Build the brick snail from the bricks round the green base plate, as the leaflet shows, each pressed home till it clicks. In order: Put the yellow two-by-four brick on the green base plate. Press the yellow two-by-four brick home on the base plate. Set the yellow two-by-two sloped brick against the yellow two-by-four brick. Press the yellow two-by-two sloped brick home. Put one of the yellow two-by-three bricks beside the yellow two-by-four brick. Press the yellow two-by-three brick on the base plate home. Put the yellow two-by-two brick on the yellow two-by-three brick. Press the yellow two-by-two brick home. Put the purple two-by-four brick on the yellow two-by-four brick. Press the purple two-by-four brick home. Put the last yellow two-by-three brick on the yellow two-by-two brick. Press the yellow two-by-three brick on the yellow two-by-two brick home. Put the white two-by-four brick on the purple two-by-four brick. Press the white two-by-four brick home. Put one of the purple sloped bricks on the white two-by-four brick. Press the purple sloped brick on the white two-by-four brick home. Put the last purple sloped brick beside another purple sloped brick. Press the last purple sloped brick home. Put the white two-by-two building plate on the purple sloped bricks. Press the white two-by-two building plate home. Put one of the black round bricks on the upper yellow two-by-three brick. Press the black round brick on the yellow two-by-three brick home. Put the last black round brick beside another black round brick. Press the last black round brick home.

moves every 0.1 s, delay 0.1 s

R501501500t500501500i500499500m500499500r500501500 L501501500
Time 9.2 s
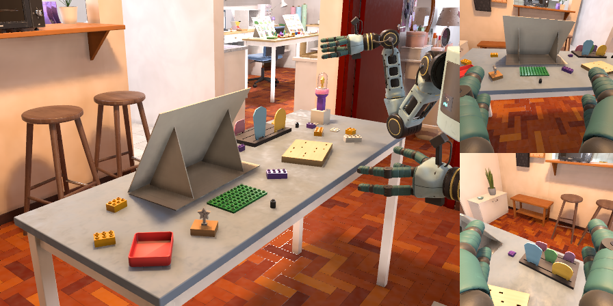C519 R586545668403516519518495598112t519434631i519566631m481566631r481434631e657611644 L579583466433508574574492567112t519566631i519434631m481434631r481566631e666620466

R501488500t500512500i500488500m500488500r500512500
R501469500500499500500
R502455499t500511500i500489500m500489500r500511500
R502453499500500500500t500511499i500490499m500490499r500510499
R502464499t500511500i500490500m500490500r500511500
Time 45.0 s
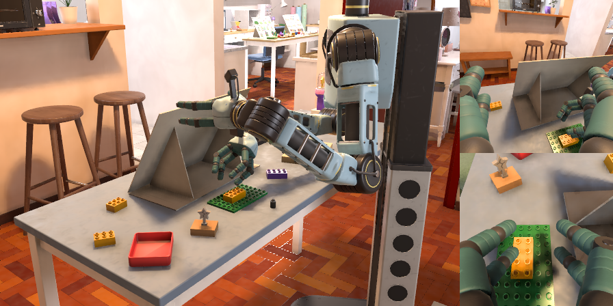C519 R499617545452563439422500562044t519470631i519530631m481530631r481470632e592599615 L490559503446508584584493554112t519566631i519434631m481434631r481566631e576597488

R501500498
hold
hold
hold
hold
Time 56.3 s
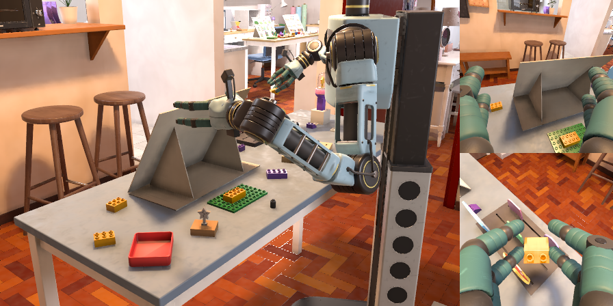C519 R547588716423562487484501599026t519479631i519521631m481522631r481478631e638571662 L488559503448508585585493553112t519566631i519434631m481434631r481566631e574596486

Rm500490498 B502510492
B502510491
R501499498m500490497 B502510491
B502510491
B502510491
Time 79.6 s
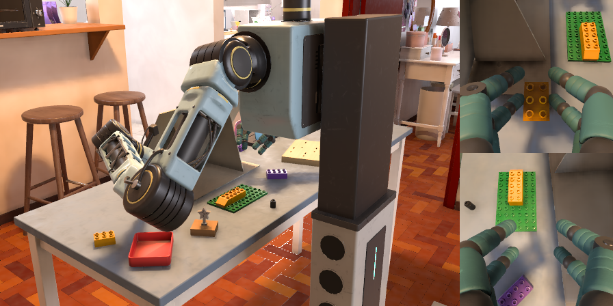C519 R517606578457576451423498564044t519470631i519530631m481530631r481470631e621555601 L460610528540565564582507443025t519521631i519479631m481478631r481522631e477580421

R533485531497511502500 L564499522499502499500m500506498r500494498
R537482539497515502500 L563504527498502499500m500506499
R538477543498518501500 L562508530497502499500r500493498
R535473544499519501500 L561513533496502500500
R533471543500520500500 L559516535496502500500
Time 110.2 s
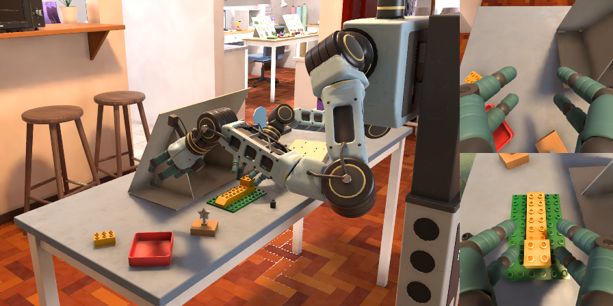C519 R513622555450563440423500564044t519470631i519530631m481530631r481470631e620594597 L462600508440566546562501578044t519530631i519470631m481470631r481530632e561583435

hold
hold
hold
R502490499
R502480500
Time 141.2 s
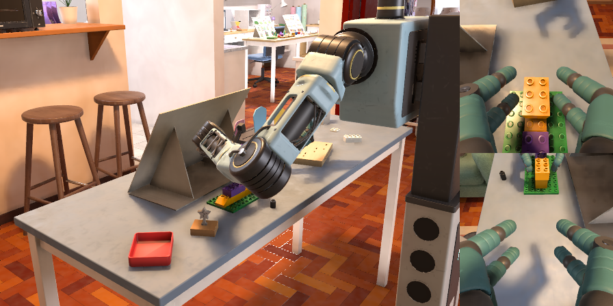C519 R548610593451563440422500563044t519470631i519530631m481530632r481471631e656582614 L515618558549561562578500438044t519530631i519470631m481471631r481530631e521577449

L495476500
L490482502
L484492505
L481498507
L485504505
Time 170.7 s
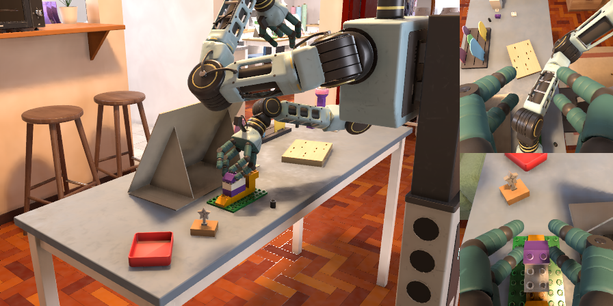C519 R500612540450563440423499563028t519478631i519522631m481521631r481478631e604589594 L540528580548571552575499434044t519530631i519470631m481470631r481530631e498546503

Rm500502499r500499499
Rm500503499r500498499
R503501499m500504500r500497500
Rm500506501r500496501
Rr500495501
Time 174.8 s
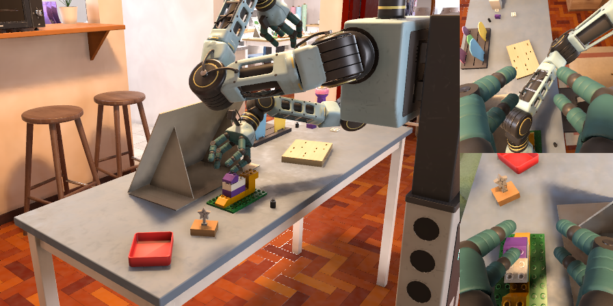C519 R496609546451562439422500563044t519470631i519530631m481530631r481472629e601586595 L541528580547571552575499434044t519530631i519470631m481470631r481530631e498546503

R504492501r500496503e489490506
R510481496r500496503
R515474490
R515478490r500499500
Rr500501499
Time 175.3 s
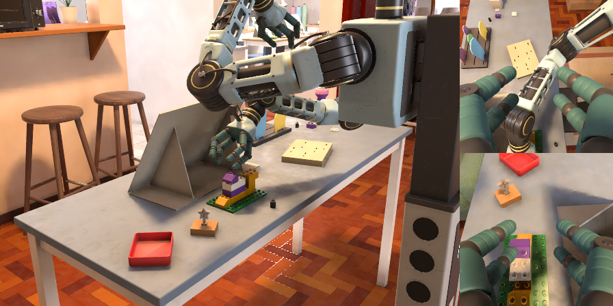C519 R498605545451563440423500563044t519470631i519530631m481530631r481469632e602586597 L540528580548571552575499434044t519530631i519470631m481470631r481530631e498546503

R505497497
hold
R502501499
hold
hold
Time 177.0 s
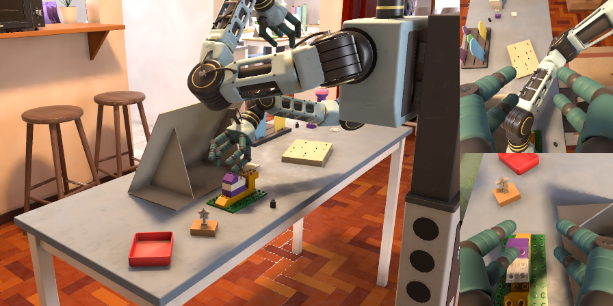C519 R497608545450562439422500563044t519470631i519530631m481530631r481469630e601586596 L541528580547571552575499434044t519530631i519470631m481470631r481530631e498546503

R500516499
R502506503
R499503501500500500500r500498503 L498503500
Rr500498503
hold
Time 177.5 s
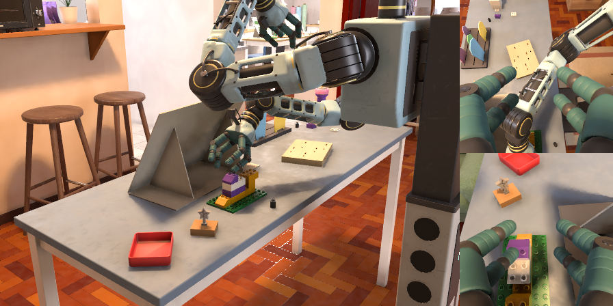C519 R496608545451562439423502563044t519470631i519530631m481530631r481469630e601586595 L540529580548571552575499434044t519530631i519470631m481470631r481530631e498547502

R502503497
Rr500502501
R502502497
R502498498
R505492495502500501500
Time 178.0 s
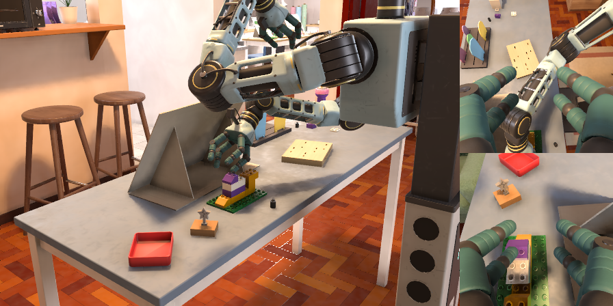C519 R496608545451562438423502563044t519470631i519530631m481530631r481469632e601586595 L540529580547571552575499434044t519530631i519470631m481470631r481530631e498547502

R513483490504500502500r500501500 L502499499
R517481488505500503500r500501499
R515486491r500500499
hold
hold
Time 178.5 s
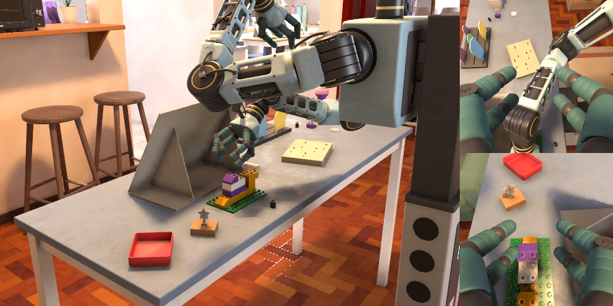C519 R500602542449563441423498563044t519470631i519530631m481530631r481470632e602586596 L540529579548571553575499434044t519530631i519470631m481470631r481530631e498547502

hold
hold
R503497499
R506493501
R518488512
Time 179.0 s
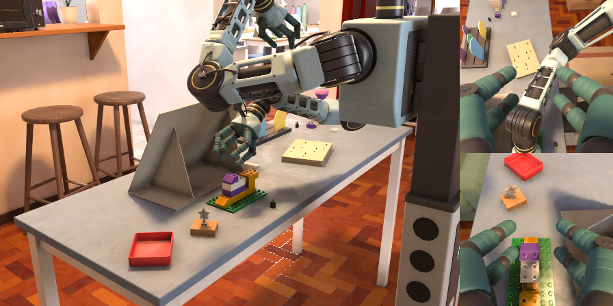C519 R500602542450563441423498563044t519470631i519530631m481530631r481470631e602586596 L540529580548571552575499434044t519530631i519470631m481470631r481530631e498547502

R533485525
R544482534
R549482538
R549482540
R548482540
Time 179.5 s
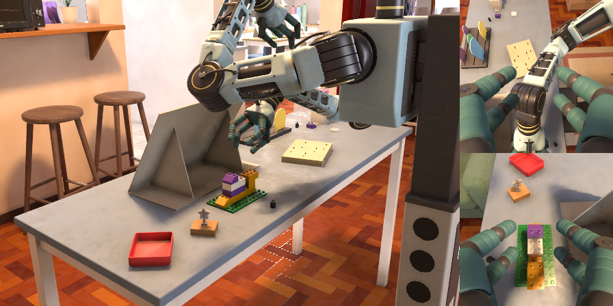C519 R512595552449563441423497564044t519470631i519530631m481530631r481470631e612588604 L540529580548571553575499434044t519530631i519470631m481470631r481530631e498547502

R548482540
R548482540
R549482540
R549482540
R549482540500500500500
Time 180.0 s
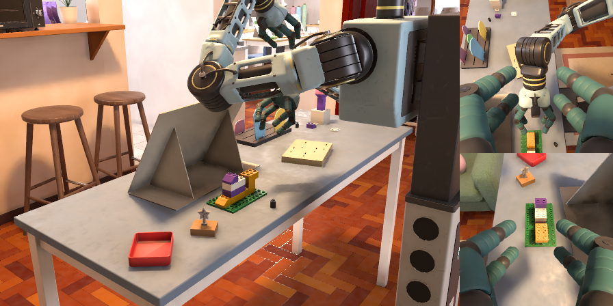C519 R531587570449563441423497564044t519470631i519530631m481530631r481470631e631585615 L540529580548571553575499434044t519530631i519470631m481470631r481530631e498547502

R548482540
R549482541
R549481541
R551481542
R551480541e528482502
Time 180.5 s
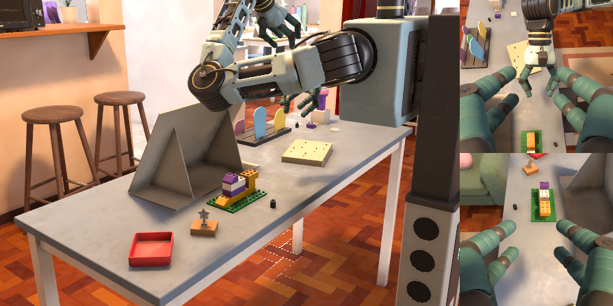C519 R551578587449563441423497564044t519470631i519530631m481530631r481470631e654575622 L540529580548571552575499434044t519530631i519470631m481470631r481530631e498547502

R552480540e522489497
R551480537499499500500e514495495
R547481533e507496498
R540482528e500496503
R527485520e494494510
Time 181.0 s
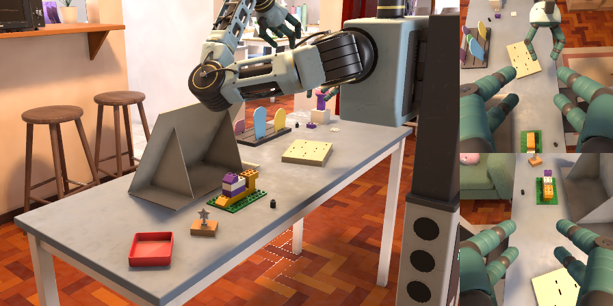C519 R571571603450563440422498563044t519470631i519530631m481530631r481470631e671570617 L540529580548571552575499434044t519530631i519470631m481470631r481530631e498547502

hold
hold
hold
hold
hold
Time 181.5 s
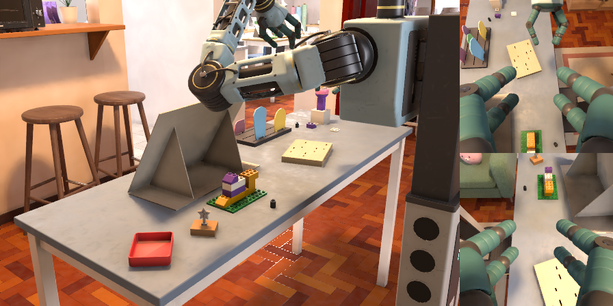C519 R577567609450563441423498563044t519470631i519530631m481530631r481470631e672570615 L540529580548571552575499434044t519530631i519470631m481470631r481530631e498547502

B500498500
R503500496 B502493500
B504486500
B506478500
B508470500
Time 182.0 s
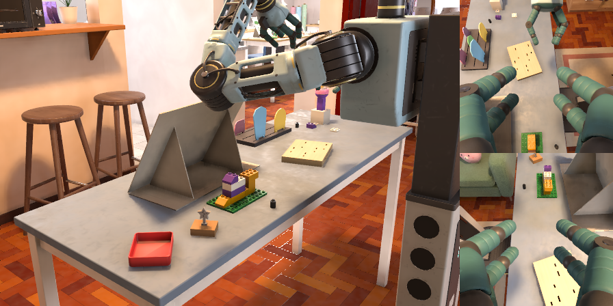C519 R578567612450563441423498563044t519470631i519530631m481530631r481470631e673570618 L542529583548570553575499434044t519530631i519470631m481470631r481530631e499547505

B510462500
B512456500
B513451500
B515446501
B516441501
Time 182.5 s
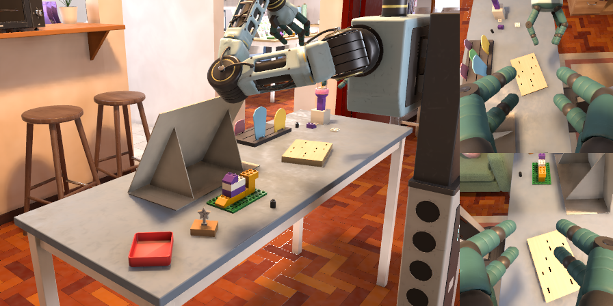C519 R587567634450563441423498563044t519470631i519530631m481530631r481470631e682570638 L551529604548571552575499434044t519530631i519470631m481470631r481530631e508547524

B516438500
B517436500
B517435500
B517434500
B517435500
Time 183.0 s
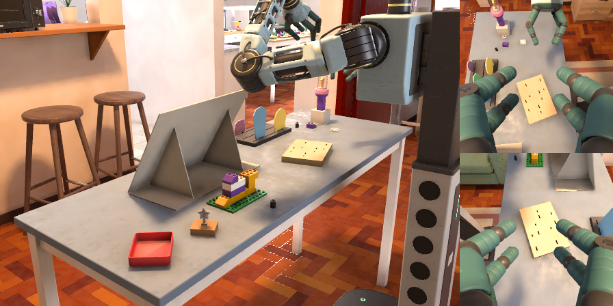C519 R602567666450563441422498563044t519470631i519530631m481530631r481470631e696570669 L565529636547571552575499434044t519530631i519470631m481470631r481530631e522547555

B517437500
B516440500
B515443500
B514447500
B513452500
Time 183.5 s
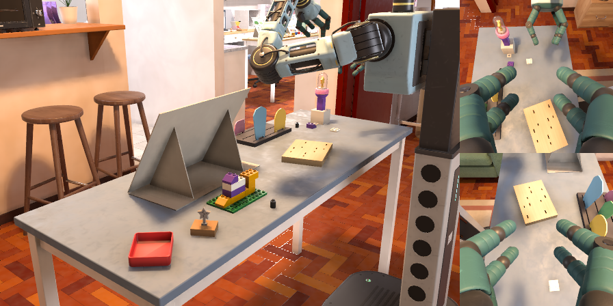C519 R615567696450563441422498563044t519470631i519530631m481530631r481470631e709570700 L579529667547571552575499434044t519530631i519470631m481470631r481530631e535547586

B512459500
B510465500
B507472500
B505480501
B503488500
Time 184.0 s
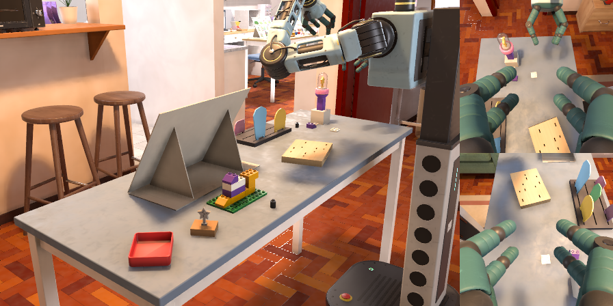C519 R623567715450563441422498563044t519470631i519530631m481530631r481470631e718570720 L587529685547571552575499434044t519530631i519470631m481470631r481530631e544547606

hold
hold
Re484497516 L500505498500500500500t500501500i500499500m500499500r500501500
L502520509499500501500t500508500i500491500m500491500r500509500
L504538523499501502500t500508500
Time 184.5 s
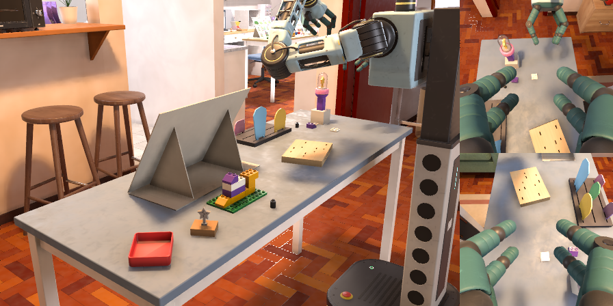C519 R624567716450563441422498563044t519470631i519530631m481530631r481470631e719571722 L587530686547571552575499434045t519531631i519470631m481470631r481530631e545547609

L505550531498501502500
L505556533499501502500
L505558532499501502500
L505560530499501502500
L504561529499501503500
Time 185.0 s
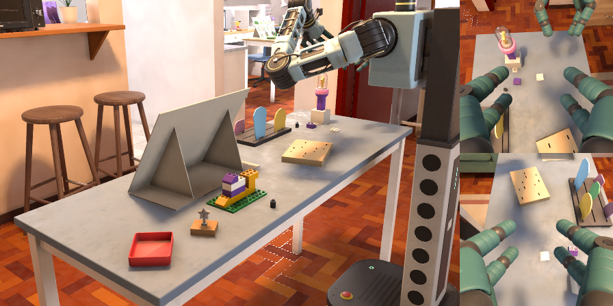C519 R624567716450563441422498563044t519470631i519530631m481530631r481470631e719571722 L589551700547573550574499432061t519538631i519461631m481462631r481538631e549556611

L504561529499500503500
L503562528499500503500
L504562527499500502500
L503563526499500502500
L503563525499500502500
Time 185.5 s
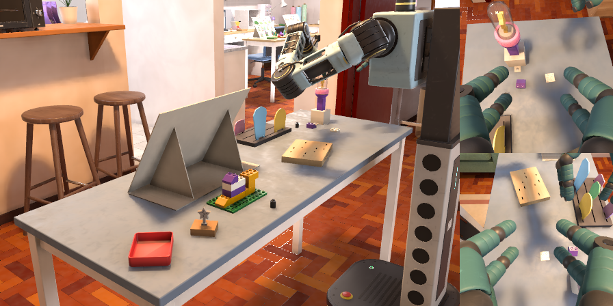C519 R624567716450563441422498563044t519470631i519530631m481530631r481470631e719571722 L590576713546576547573499431061t519538631i519461631m481462631r481538631e555564614

L503563524499500503500
L504562523499501503500
L506561523500501503500
L506559522501501502500
L507553519501501502500
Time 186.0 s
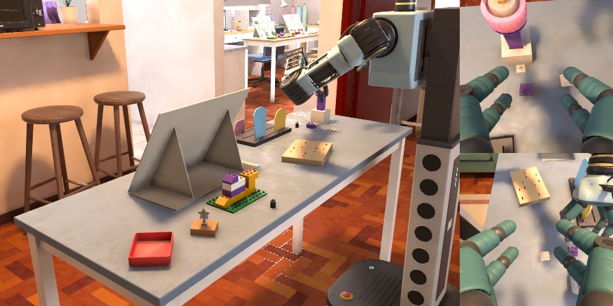C519 R624567716450563441422498563044t519470631i519530631m481530631r481470631e719571722 L591602724545578544571499430061t519538631i519461631m481462631r481538631e563571620

L506544516501501502500
L505528509501501502500
hold
hold
L503497498
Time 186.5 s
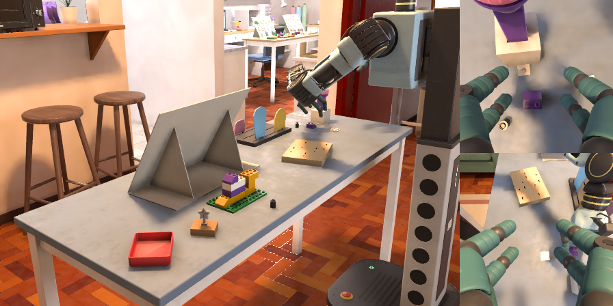C519 R624567716450563441422498563044t519470631i519530631m481530631r481470631e719571722 L592618730544579544571500429061t519538631i519461631m481462631r481538631e570573625

hold
hold
L506493498
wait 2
L506492498
L506492499
hold
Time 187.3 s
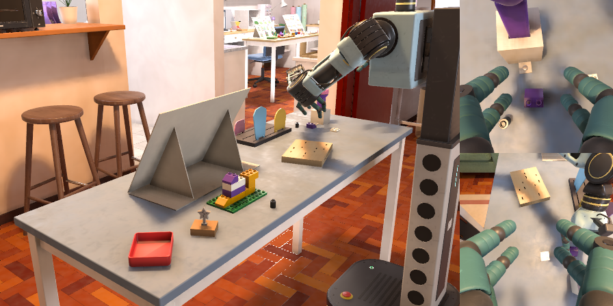C519 R624567716450563441422498563044t519470631i519530631m481530631r481470631e719571722 L591618730543579544571500430061t519538631i519461631m481462631r481538631e570573625

hold
L506493498
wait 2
L506493499t500495500i500505500m500505500r500495500
L506494500502501500500
Lt500495500m500505500r500495500
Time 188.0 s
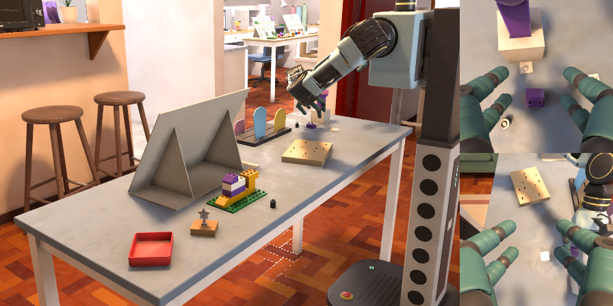C519 R624567716450563441422498563044t519470631i519530631m481530631r481470631e719571722 L591619730543579544571500430059t519537631i519462631m481462631r481538631e570573625

L507496499t500495500i500505500m500505500r500495500
L507505498t500499500i500501500m500501500r500499500
L508516499503502501500t500492498i500512498m500512498r500488498
L509519499t500498500i500503500m500503500r500497500
L509515499t500492498i500512498m500511498r500488498
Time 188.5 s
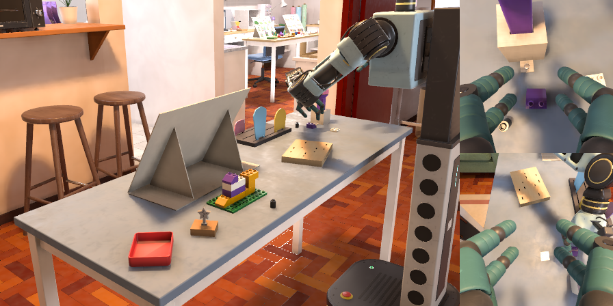C519 R624567716450563441422498563044t519470631i519530631m481530631r481470631e719571722 L591623731543579544572499430045t519530631i519469631m481469631r481531631e571574626

L508506498503502500500t500502501i500498501m500498501r500502501
Lm500497501
L508493499t500504501i500495501
Lr500503500
L509488500
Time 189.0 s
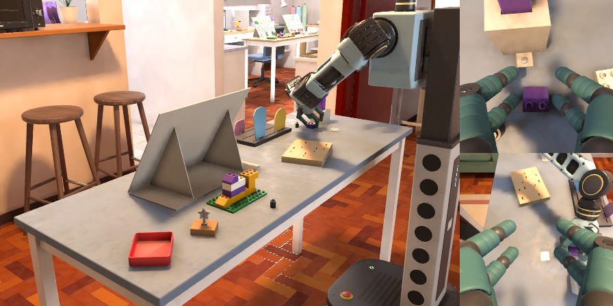C519 R624567716450563441422498563044t519470631i519530631m481530631r481470631e719571722 L591630731543579544572500430041t519529631i519472631m481472631r481528631e574576626

hold
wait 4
L510486500
hold
hold
L510487499
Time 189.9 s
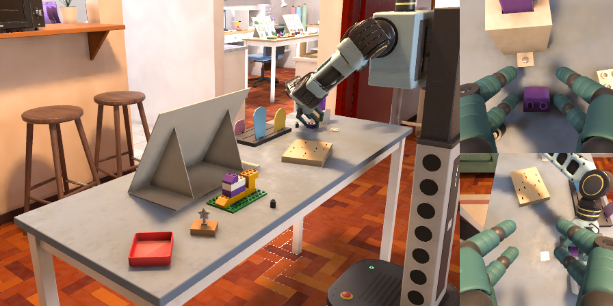C519 R624567716450563441422498563044t519470631i519530631m481530631r481470631e719571722 L591630731543579544572500430043t519529631i519471631m481471631r481529631e574576626

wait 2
Lt500495500i500506500m500505500r500495500
hold
Lt500495500i500506500m500505500r500495500
Lt500495500i500505500m500505500r500495500
Lt500496499i500505499m500505499r500495499
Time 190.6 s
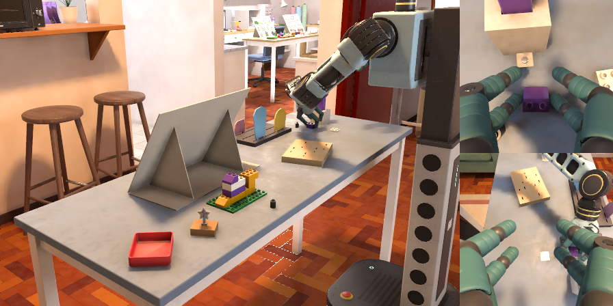C519 R624567716450563441422498563044t519470631i519530631m481530631r481470631e719571722 L591630731543579544572500430032t519524631i519477631m481476631r481525631e574576626

Lt500489497i500517495m500516495r500484496
Lt500484494i500525489m500525490r500475490
Lt500502501i500497501m500501500r500499500
hold
hold
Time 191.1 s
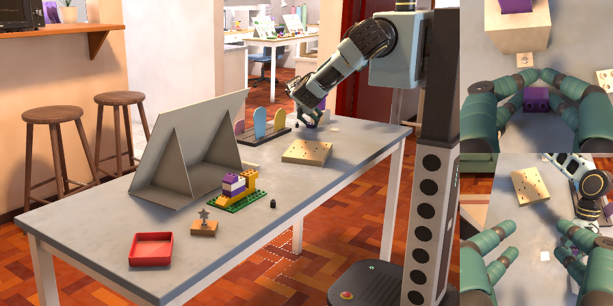C519 R624567716450563441422498563044t519470631i519530631m481530631r481470631e719571722 L591630731543579544572500430008t519515629i519491628m481478631r481522631e574576626

L509483499m500502500r500498500
L508477499503502501500t500501500
L508468499r500497500e498483515
L508462496502502501500m500503500
L512458482501504500500
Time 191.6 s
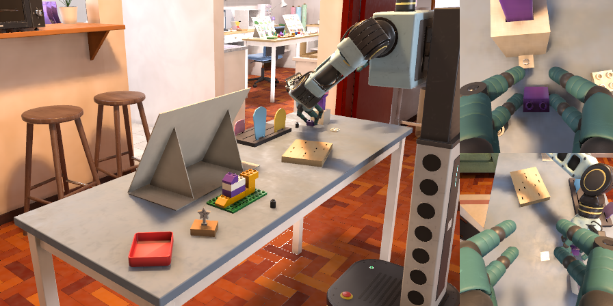C519 R624567716450563441422498563044t519470631i519530631m481530631r481470631e719571722 L590626731543579544572500431026t519521631i519480631m481477631r481523631e572575626

L516458466501506500500r500496500
L522459453501509499500m500504499
L527460447501511499500r500496499
L530465443500512499500
L530473441500512499500m500505499e486499476
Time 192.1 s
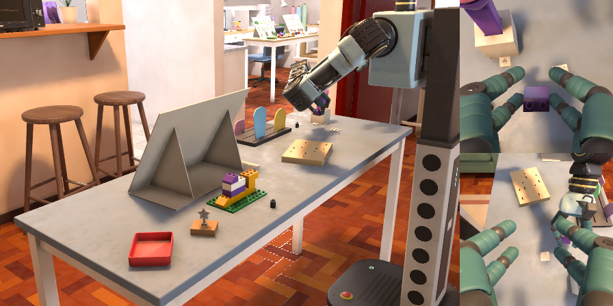C519 R624567716450563441422498563044t519470631i519530631m481530631r481470631e719571722 L596610716546579541567500425026t519521631i519479631m481478632r481522632e564575616

L527484444499511499500r500496499
L522493450499510499500r500495499
L515499466m500505498r500495498
hold
L504502493
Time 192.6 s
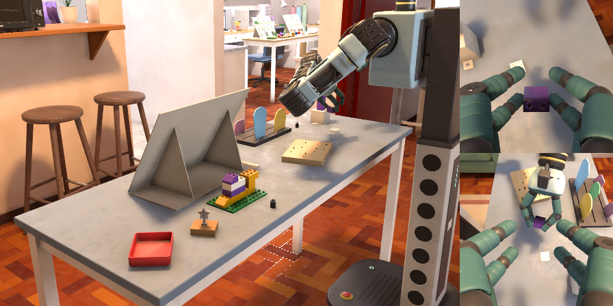C519 R624567716450563441422498563044t519470631i519530631m481530631r481470631e719571722 L605604697551578535557500418026t519521631i519479631m481478631r481522631e560576602

Lm500506498
Lr500494499
hold
hold
L501502497
L502503497m500506499r500493498
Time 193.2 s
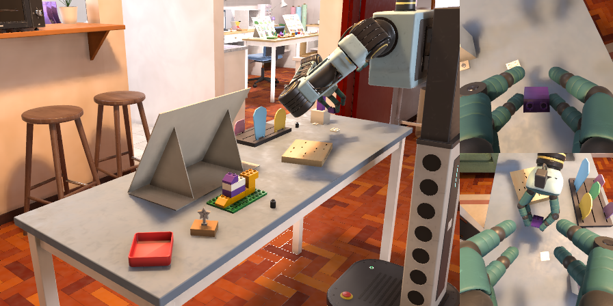C519 R624567716450563441422498563044t519470631i519530631m481530631r481470631e719571722 L606604696552578534556499417026t519521631i519479631m481478631r481522631e560577602

hold
hold
Lr500493498
Lm500507498
Lr500493498
hold
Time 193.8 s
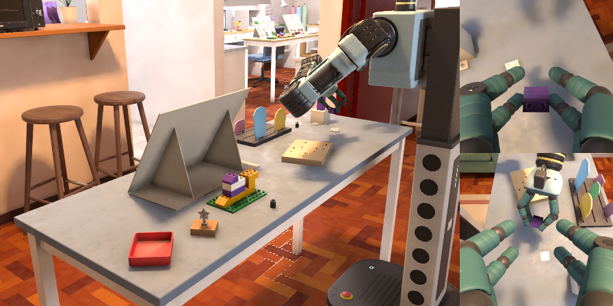C519 R624567716450563441422498563044t519470631i519530631m481530631r481470631e719571722 L606604696552578534556499417026t519521631i519479631m481478631r481522631e560577602

Lm500508498 B500501501
Lr500492498 B499508506
B497517513
B494527520
B492537526
B491545532
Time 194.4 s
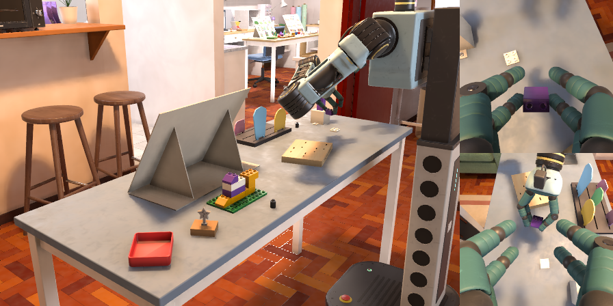C519 R618567710452563439420498560044t519470631i519530631m481530631r481470631e712571718 L601605689551578536559499419026t519521631i519479631m481478631r481522631e557577592

Lm500509498 B489552537
B487557541
B486562544
B486566548
Lr500491498 B485568550
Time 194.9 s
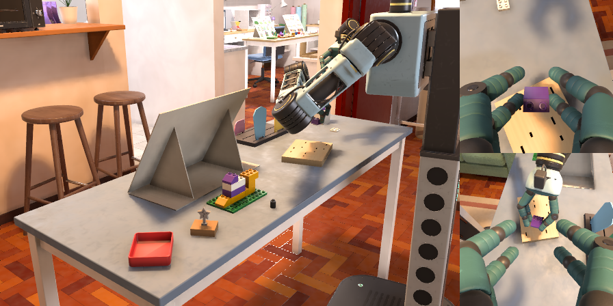C519 R594567677461563433413498549044t519470631i519530631m481530631r481470631e687571699 L580605654546578543569499428026t519521631i519479631m481478631r481522631e551577552

B484569550
B484569550
Lm500509497r500491497 B485568549
B486564546
Lm500510497 B487560543
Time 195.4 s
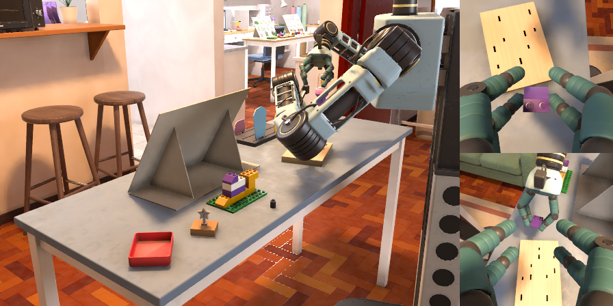C519 R571567629474563427405498532044t519470631i519530631m481530631r481470631e658571668 L561604604537578550581499442026t519521631i519479631m481478631r481522631e551577500

B488554539
B485548539
Lr500490497 B486538535
B491531525
R499502498 B497523514
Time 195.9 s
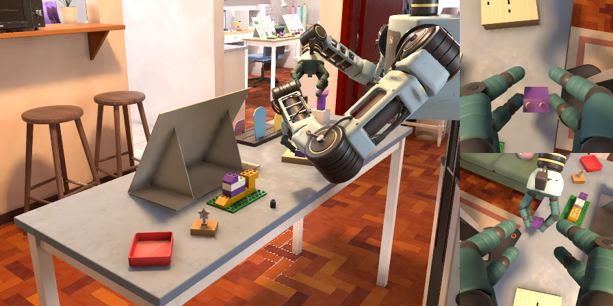C519 R560567591485563423402497518044t519470631i519530631m481530631r481470631e636570643 L554604565529578555589499454026t519521631i519479631m481478631r481522631e558577458

R498504506500501500500 Lm500510497 B500513507
Re495493506
hold
R502500497
hold
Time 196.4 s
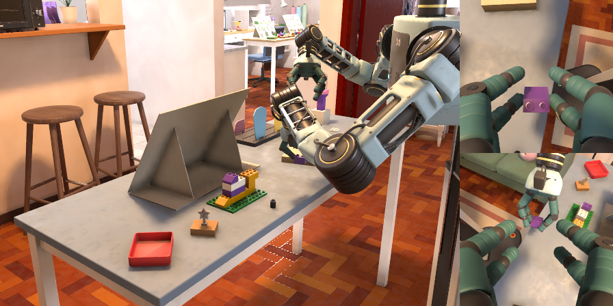C519 R557568584486563423401498515044t519470631i519530631m481530631r481470631e633569638 L552605557528579555590499456026t519521631i519479631m481478631r481522631e560577450

Lm500511497r500489497
hold
hold
hold
L500501500
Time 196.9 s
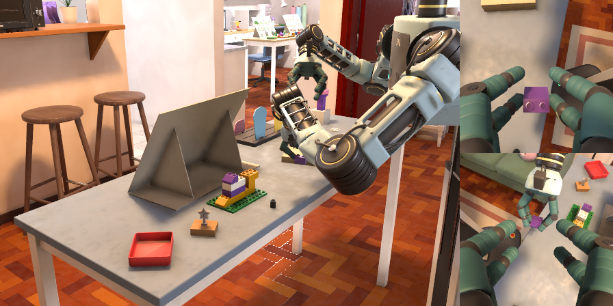C519 R557567582486563424401497515044t519470631i519530631m481530631r481470631e632569638 L552604556528578556590499456026t519521631i519479631m481478631r481522631e560577450

hold
hold
R502500498
hold
R502501499 L502500499
